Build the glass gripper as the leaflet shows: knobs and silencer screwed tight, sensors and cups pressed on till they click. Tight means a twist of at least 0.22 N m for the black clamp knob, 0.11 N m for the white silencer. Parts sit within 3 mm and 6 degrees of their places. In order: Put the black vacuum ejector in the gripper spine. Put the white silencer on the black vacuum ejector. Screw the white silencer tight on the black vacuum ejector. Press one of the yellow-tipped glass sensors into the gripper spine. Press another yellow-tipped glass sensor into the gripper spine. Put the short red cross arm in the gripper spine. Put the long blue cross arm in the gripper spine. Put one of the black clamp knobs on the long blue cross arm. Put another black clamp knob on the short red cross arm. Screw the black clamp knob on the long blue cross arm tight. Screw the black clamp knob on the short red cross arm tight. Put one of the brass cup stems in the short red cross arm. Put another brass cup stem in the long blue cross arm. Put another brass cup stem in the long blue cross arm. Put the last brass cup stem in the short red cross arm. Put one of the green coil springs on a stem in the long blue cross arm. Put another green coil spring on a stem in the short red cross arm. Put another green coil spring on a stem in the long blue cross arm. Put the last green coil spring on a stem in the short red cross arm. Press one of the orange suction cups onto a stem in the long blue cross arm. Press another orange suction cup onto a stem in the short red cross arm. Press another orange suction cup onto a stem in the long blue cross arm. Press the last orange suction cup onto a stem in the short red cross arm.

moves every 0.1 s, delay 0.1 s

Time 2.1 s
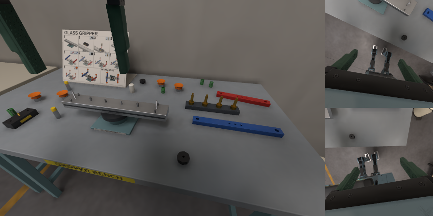C537 R560508279499600500600501499110e609479226 L471520294500600501600500499110e404496271

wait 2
R500501500 L500501500
Re502496500 Le498497500
Re503493499 Le497494500
Re503491499 Le497493500
Re504491499 Le497494501
Re504489499 L500501501e496492500
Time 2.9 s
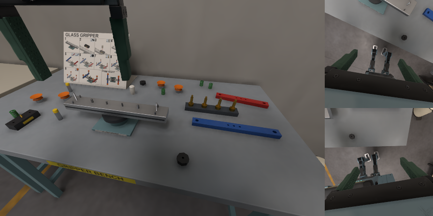C537 R560511280499600500600501499110e610480227 L471523295500600501600500499110e403498272

R500501501e504488499 Le496490500
Re504487499 L500501500e496490500
Re505486500 Le496489500
Re505485500 Le496488500
Re504484500 Le496488500
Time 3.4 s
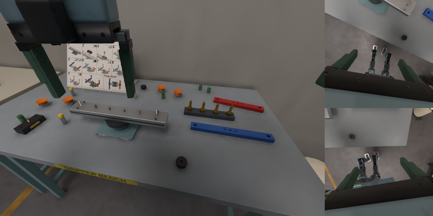C537 R560520282500600499600500499110e612483229 L471533298500600501600500499110e401502274

Re504484500 Le496488500
Re504484500 Le497488500
Re503483500 Le497487500
Re503482500 Le497486500
R501500501e502481500 Le498485499
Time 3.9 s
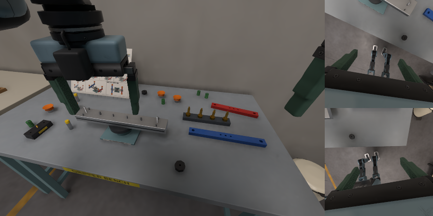C537 R560532285500600499600500499110e614486232 L471545301500600501600500499110e399507277

Re502482500 Le498486499
R500500500e501484500 L500500501e499488499
Re501486500 Le499489499
R500499500e500488500 L500499500e499491499
Re500490500 Le499492498
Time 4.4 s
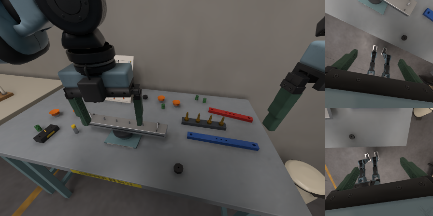C537 R560544290500600499600500499110e615488237 L471556305500600501600500499110e398511281

R500499500
Re500495500 Le500496499
hold
hold
hold
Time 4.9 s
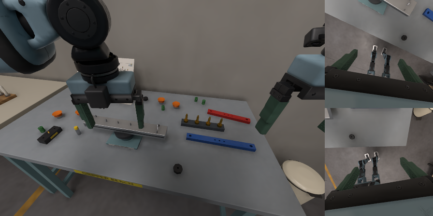C537 R560548292500600500600500499110e615489239 L471560307500600501600500499110e397513282

hold
hold
hold
R502498500500501500500
R505498500501502500500
R508498500501502500500
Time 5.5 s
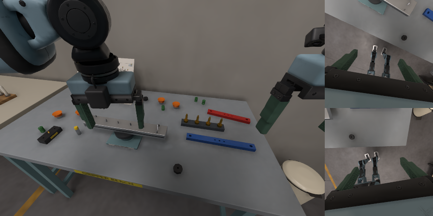C537 R560548292500600500600500498110e615489238 L471560307500600501600500499110e397513283

R511497501502503500500e504500491
R513496501502504500500e504499488
R516496500502505500500e505501487
R518496500502506500500e507503485
R521495500503507501500e508504484
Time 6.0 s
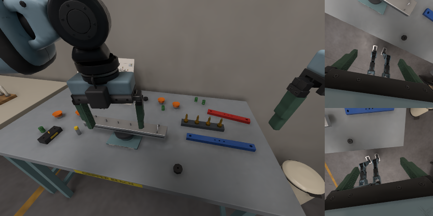C537 R567546292499600503600501491110e618490233 L471560307500600501600500499110e397513283

R523495499503507501500e509505482
R524495498502507501500e510506481
R526496497502508501500e510508481
R527497497503509502500e511510479
R528499496503509502500e512512479
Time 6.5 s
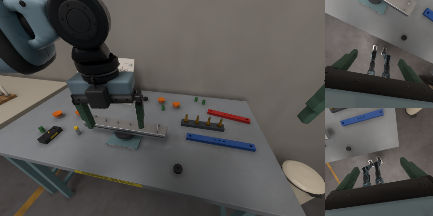C537 R580544291498600508597504477110e623493224 L471560307500600501600500499110e397513282

R528500494502508503500e512514479
R528501493502508503500e512515479
R528503493502508504500e512518480
R526505493502508504500e512519481
R525508493501508505500e512522483
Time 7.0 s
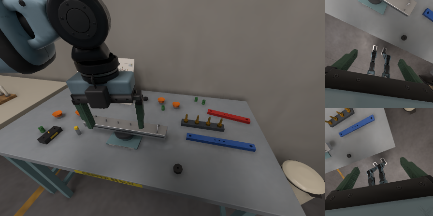C537 R595545288492599513592512463110e630501212 L471560307500600501600500499110e397513283

R523509493501507505500e512523484
R521512494501506505500e512525487
R518514495501505506500e511526489
R515516496500504506500e510527492
R512517497499503506500e510528496
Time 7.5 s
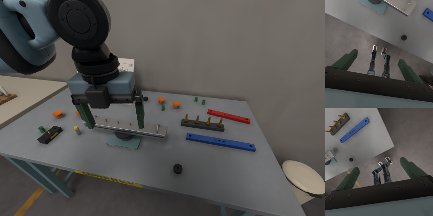C537 R606552284483597516585523453110e636515204 L471560307500600501600500499110e397513283

R509518499499502506500e510528499 L500499500
R505519501499501505500e509528502
R502519502499500505500e507526506
R499519504499498505500e507527509
R496517506499497504500e506525512
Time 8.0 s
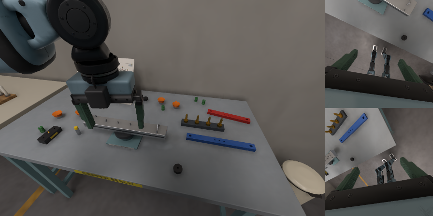C537 R609561284473595515581531451110e641530204 L471560307500600501600500499110e397513282

R494517507498497503500e505522515
R492516508498496502500e504520517
R490513509499495501500e503517518
R488513509498495500500e503515520
R488511510498495499500e501511521
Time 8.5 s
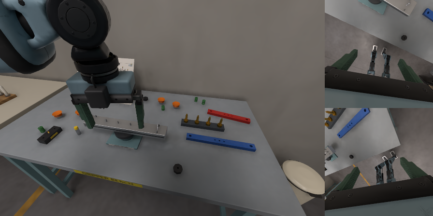C537 R605570289468594510584533457110e644541212 L471560307500600501600500499110e397513282

R488509511499494499500e501507521
R488509510499494498500
R489506510499495497500
R489504509499495496500e499502521
R490503509499495495500e498496519 Le500498499
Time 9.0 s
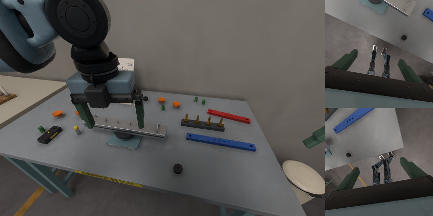C537 R598574294471596504589529465110e644546223 L471560307500600501600500499110e397513282

R491502508499495495500e497493517 Le500499499
R493502508499495494500e498494517
R494500507500495493500e497493516 Le500500499
R495499507500496494500e496492515
R496499506500497494500e496491512 Le501500500
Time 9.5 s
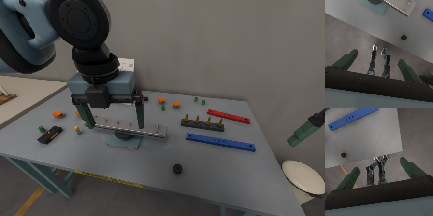C537 R594575298481598501595518473110e642543233 L471560307500600501600500499110e397512282

R498498505500497494500e496489510
R498498504500497494500e497490509 Le500504502
R499498504500498495500e496490508
R500498504500499495500e497492507
R501497503500499495500e497491505
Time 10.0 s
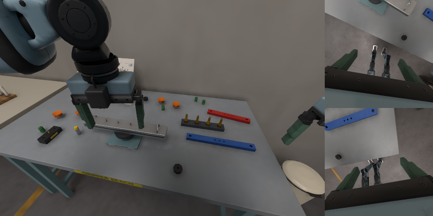C537 R593574301492600500597508477110e641538238 L471560307500600501600500499110e397513283

R500498502500499496500
R500497502500499496500
R501497502500499497500
R501499502500500498500
R501500501500500499500
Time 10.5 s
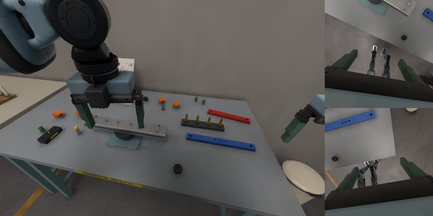C537 R594573302499600500598501479110e639535241 L471560307500600501600500499110e397513283

hold
hold
hold
B505502497
B515506492
R499500502 B527511486
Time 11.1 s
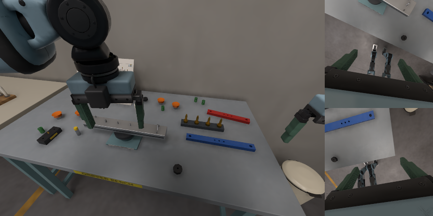C537 R594573303499600500598500479110e639535242 L471560307500600501600500499110e397513283

B539515480
B548519475
B554521472
B558522470
B559522469
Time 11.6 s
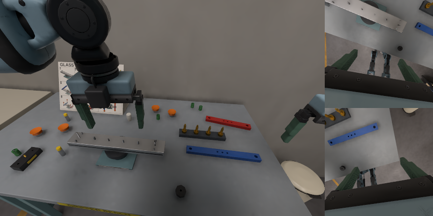C537 R594572302500600500598500479110e640535240 L471560307500600501600500499110e398513279

B557521470
B551520473
B543517477
B534513482
B523509488
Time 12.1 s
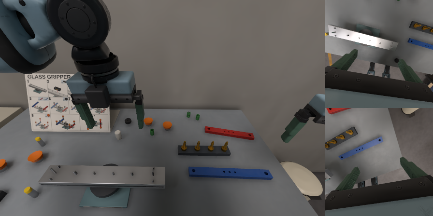C538 R594572302500600499598500479110e640535240 L471560307500600501600500499110e398513279

B510504494
hold
hold
hold
hold
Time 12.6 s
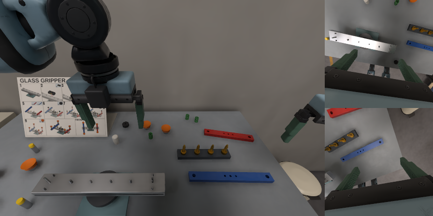C537 R594572302500600500598500479110e639535242 L471560307500600501600500499110e397513283

hold
hold
hold
hold
hold
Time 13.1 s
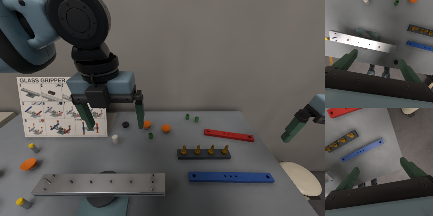C537 R594572302500600500598500479110e639535242 L471560307500600501600500499110e397513283

L489506497500496500500
L476512493500491500500
L464518490500487500500
L457522489499484500500
L455524488499483500500e460515473
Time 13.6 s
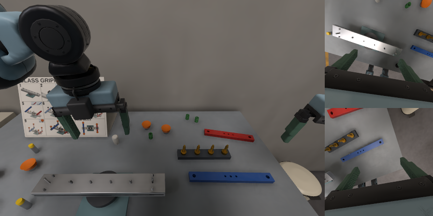C537 R594572302500600500598500479110e639535242 L460566304500600501599500514110e389516279

L455524487500483500500
L455523487500483500500
L454523487499483500500
L454524488499483501500
L454524488500483501500
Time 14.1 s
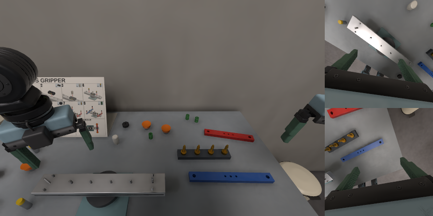C537 R594573302499600500598500479110e639535242 L435579298500600500590500544110e368527262

L455523488500483500500
L455523487500483500500
L454524487500483501500
L454524488500483501500
L455524488500483500500
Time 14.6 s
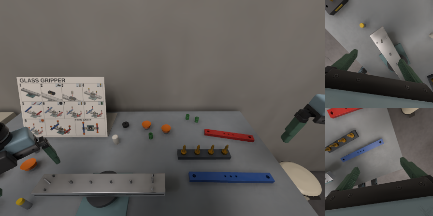C537 R594573302500600500598500479110e639535242 L410592291500600500571500571110e355541240

L455524488500483500500
L455523487500482500500
L454523487499482500500e500516462
L454524488499483501500e501517464
L455524488500483501500
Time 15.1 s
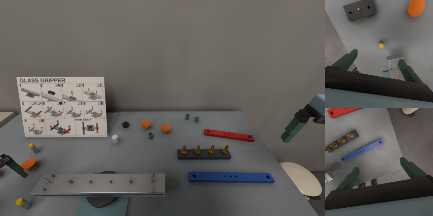C537 R594572302500600500598500479110e639535242 L385604285501600500544500590110e351551216

L455523488501483501500
L455524487500483500500
L455523488500483500500e504507479
L457523489500484500500e504508484
L466522491500488501500
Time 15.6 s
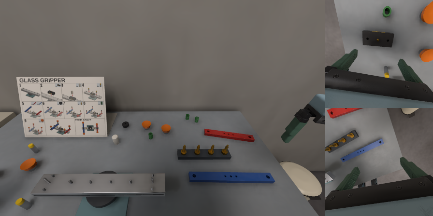C537 R594572302500600500598500479110e639535242 L360617278501600500514500599110e353556202

L478519494500492501500
L490512497500496501500
hold
hold
L500499500500500500500
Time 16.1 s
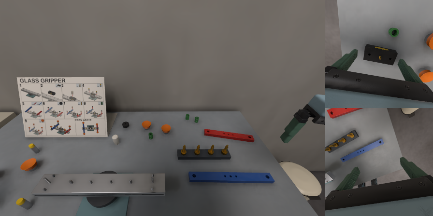C537 R594573302500600500598500479110e639535242 L352624276500600500503500600110e354558199

L501501501
L503510503
L505519505
L504522503
L501521501
L500513500
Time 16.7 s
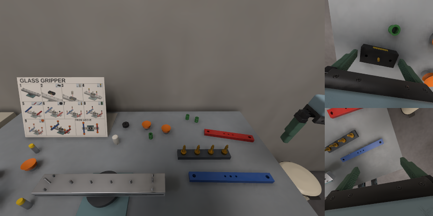C537 R594573302500600500598500479110e639535242 L354630278500600500504500600110e353557202

hold
hold
L500500500500499500460
L500500500500499500460
L500500500500500500460
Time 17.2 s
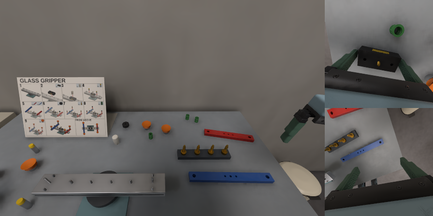C537 R594573302500600500598500479110e639535242 L354634278500600500503500600106e353556203

L500500500500500500490
L500500500500500500490
L500500500500500500490
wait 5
L504488501500502500500e501504497
L509476502500504500500
L521468505500509500500
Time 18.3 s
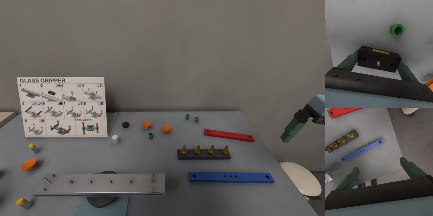C537 R594573302500600500598500479110e639535242 L354632278500600500504500600095e353557202

L532466507500515499500
L539467508500519499500
L540469509500520500500
L541470509500520500500e497496518
L542470509500519500500e497495522
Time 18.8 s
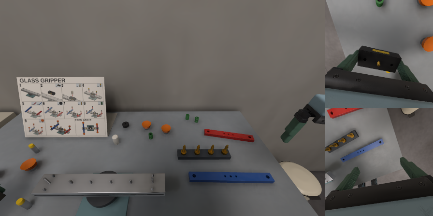C537 R594573302500600500598500479110e639535242 L371615281500600500531500595095e352555205

L542471509500519499500e497490527
L543473509500520499500e498486530
L546480509500521500500
L548485511500523500500
L549493511500523500500
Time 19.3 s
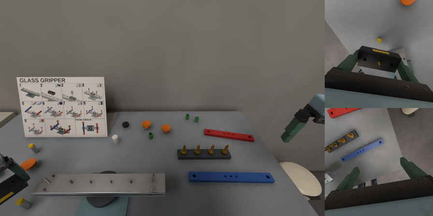C537 R594572302500600500598500479110e639535242 L394600286500600501564499577095e351549221

L550498511500523500500
L550500511500524499500e513480550
L550500511500524499500e518480551
L550501511501523500500e523481551
L551503510500523500500e527485551
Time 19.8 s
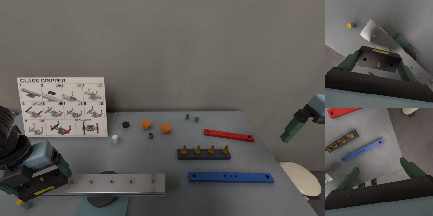C537 R594573303500600500598500479110e639535242 L422599291500600500591500542095e358540247

L550502511500523499500e531487549
L547504511500522499500e533490545
L535509509501516499500
L522514505501510500500
L509510502
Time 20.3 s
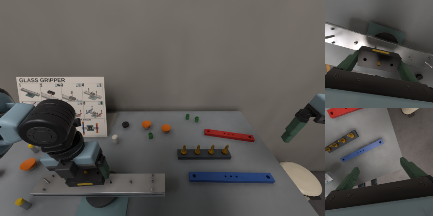C537 R594572302500600500598500479110e639535241 L446602296500600500600500504095e373533271

L502503501500501499500
hold
L499500500500500500500
L500500500
L501501500
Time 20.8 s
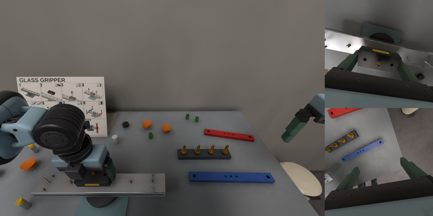C537 R594572302500600500598500479110e639535242 L449604296501600500600499500095e376534274

L502503501
L502504502500500501500
L502504501
L501504501
L500504500
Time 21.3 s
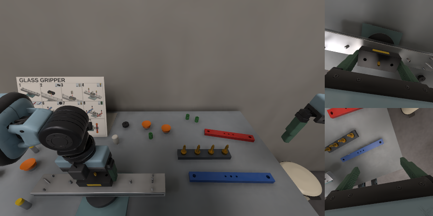C537 R594572302500600500598500479110e639535241 L450606297500600500600500499095e377535275

L500504500
L500505500
L500505500
L500505500
L500504500
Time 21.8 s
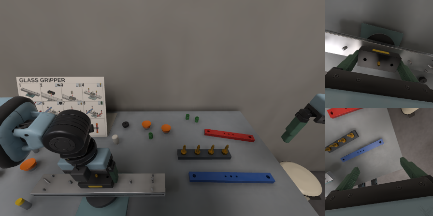C537 R594572302500600500598500479110e639535242 L450609297500600500600500499095e377536276

L500504500
L500505500
L500505500
L500505500
L500504500
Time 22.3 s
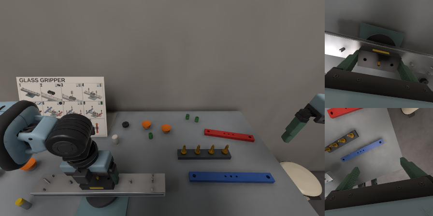C537 R594572302500600500598500479110e639535242 L450611297500600500600500499095e377538276

L500502500
hold
hold
L500500500
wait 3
L500500500500500500514
hold
